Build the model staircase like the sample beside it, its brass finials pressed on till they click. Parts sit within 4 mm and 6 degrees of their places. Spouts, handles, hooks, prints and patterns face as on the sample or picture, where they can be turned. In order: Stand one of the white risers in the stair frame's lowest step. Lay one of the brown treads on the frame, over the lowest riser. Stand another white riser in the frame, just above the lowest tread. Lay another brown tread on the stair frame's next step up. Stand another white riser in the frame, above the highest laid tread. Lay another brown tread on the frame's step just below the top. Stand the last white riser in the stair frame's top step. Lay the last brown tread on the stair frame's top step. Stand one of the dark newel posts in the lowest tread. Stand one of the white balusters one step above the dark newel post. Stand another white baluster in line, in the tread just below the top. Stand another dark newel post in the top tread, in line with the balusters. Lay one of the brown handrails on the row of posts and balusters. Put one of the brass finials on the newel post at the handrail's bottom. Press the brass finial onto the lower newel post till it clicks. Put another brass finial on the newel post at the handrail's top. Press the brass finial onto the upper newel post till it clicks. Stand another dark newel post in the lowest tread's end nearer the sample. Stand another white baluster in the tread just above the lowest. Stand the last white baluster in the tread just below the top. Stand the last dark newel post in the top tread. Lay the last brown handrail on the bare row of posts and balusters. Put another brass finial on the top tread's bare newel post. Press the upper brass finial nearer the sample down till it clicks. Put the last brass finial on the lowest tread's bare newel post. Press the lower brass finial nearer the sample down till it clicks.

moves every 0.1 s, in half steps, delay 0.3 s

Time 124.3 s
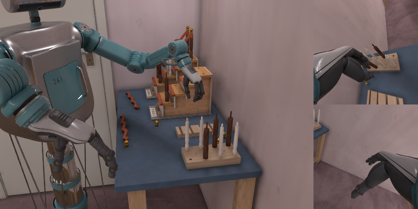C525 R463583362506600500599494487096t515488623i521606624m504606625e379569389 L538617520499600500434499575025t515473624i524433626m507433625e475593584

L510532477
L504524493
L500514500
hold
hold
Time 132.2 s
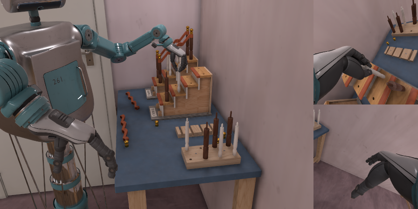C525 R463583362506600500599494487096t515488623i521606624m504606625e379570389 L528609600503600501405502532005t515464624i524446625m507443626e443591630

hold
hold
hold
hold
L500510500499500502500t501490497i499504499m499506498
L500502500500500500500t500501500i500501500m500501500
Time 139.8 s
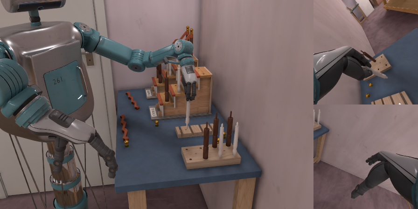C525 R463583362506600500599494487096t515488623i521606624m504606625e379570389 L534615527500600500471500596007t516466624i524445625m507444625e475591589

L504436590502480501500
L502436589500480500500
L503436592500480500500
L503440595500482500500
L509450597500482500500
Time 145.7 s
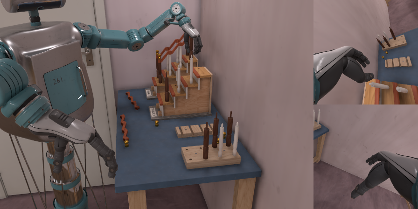C525 R463583362506600500599494487096t515488623i521606624m504606625e379569389 L544583589502600499433502574032t515476624i524430625m506430625e469572617

L509532392497482500500
L512536394497480500500
L511538396499480502500
L511538396500482500500
L511540396500482500500
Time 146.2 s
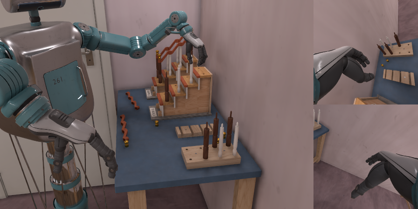C525 R463583362506600500599494487096t515488623i521606624m504606625e379569389 L545590561502600498422502563032t515477624i524430625m506430625e473580607

L508542396500482500500
L505542396500482500500
L504542398500482500500
L501544398502484501500
L498544398502484501500
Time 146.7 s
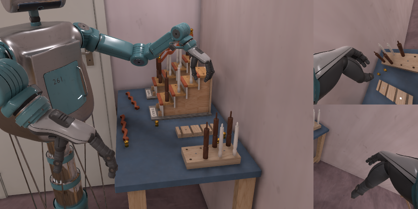C525 R463583362506600500599494487096t515488623i521606624m504606625e379569389 L548600533501600499412501548032t515477624i524430625m506430625e478585588

L497542397500488500500
L495544398501492498500
L496542407501494498500
L495542420
L497536439
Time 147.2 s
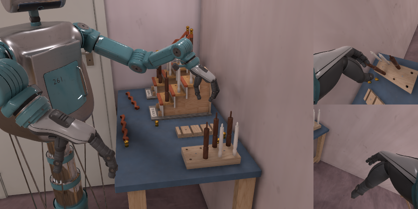C525 R463583362506600500599494487096t515488623i521606624m504606625e379569389 L548612506500600500406500535032t515477624i524430625m506430625e479586566

L497532461
L499526480
L500520494
L500512500
hold
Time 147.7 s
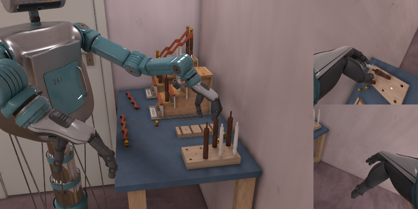C525 R463583362506600500599494487096t515488623i521606624m504606625e379569389 L547622487500600500405500532032t515477624i524430625m506430625e476584549

hold
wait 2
L500508503
L500516503
L500528500
L500538500
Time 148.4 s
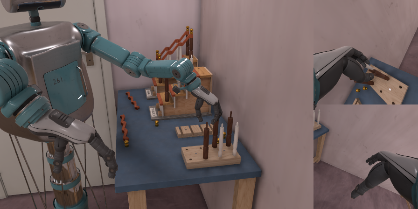C525 R463583362506600500599494487096t515488623i521606624m504606625e379570389 L547625486500600500405500532032t515477624i524430625m506430625e475585548

L500544500
L500544500t500496500i500502500m500503500
L500536500t500494500i500504500m500505500
L500524500i500504500m500505500
L500510500t500495500i500504500m500505500
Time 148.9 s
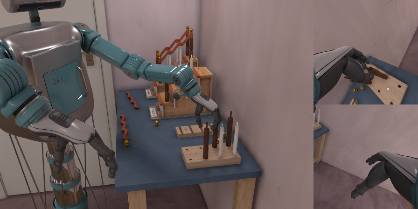C525 R463583362506600500599494487096t515488623i521606624m504606625e379570389 L547632486500600500405500532032t515477624i524430625m506430625e474587548

L500504500t500496500i500504500m500505500
L500500500t500496500i500504500m500505500
Lt500498500i500505500m500506500
Lt500500499i500505500m500500499
Li500505500
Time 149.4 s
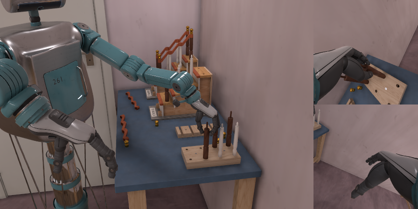C525 R463583362506600500599494487096t515488623i521606624m504606625e379569389 L547638486500600500405500532019t515470625i524435625m506436626e473588547

Lt501492498i499501499m500504498
Lt501485497i499503499m500507498
Lt501488498i499501499m500506499
Lt501488497i499504498m499506498
L500498500i499505498m499507497
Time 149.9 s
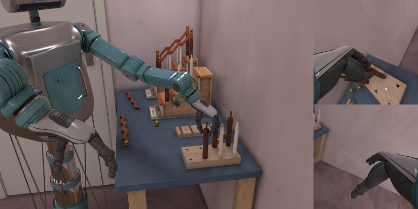C525 R463583362506600500599494487096t515488623i521606624m504606625e379570389 L547638486500600500405500532017t515471624i524439626m507438625e473588547

L500492500
L500480500
L500462500
L500450500
L500456503
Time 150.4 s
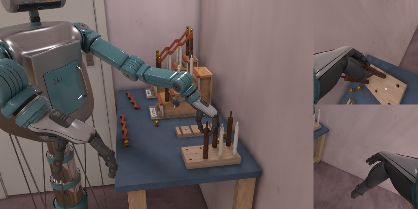C525 R463583362506600500599494487096t515488623i521606624m504606625e379570389 L547637486500600500405500532015t515468625i524438625m506439625e473588547

L499466510
L499468528
L499462547500502500500e514506551
L498454570
L498448585t501488496m500507497
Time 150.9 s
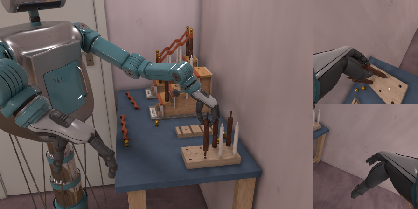C525 R463583362506600500599494487096t515488623i521606624m504606625e379569389 L547627487500600500405500532015t515468625i524438625m506439625e475587549

L498444594503502500500t501486496i499506498m500508497
L500440598t501485495i499507498m500509496
L502438599503502500500t501484495
L504440599503500500500
L507440599504500498500
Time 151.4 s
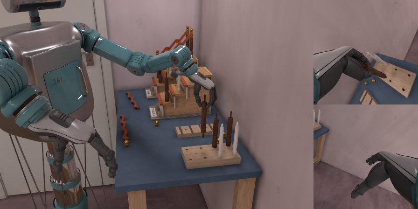C525 R463583362506600500599494487096t515488623i521606624m504606625e379570389 L547615506501600501406501533014t515468624i524438625m506439625e478589566

L511440597
L516438598503502500500t500489497i499504499m499507497
L519440598
L521442598
L524444597499498502500i499505498
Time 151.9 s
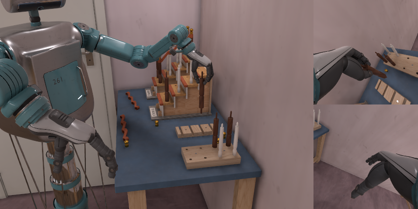C525 R463583362506600500599494487096t515488623i521606624m504606625e379570389 L548598532503600503406502534014t515468624i524438625m507439625e479585584

L527446600
L527450603499498502500t501487496i499506498m500508497
L526456604499498502500t501485495m500509496
L526460604499498502500t501484495i499506498
L524466607499498502500
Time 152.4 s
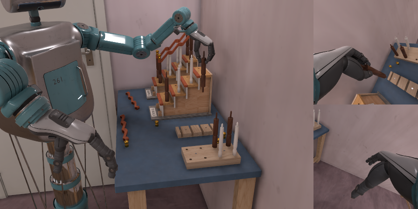C525 R463583362506600500599494487096t515488623i521606624m504606625e379570389 L554583558502600503406501534014t515468624i524438625m506439625e480575596

L519472609497498500500
L516480607497498500500
L513488598
L508502576
L505514552
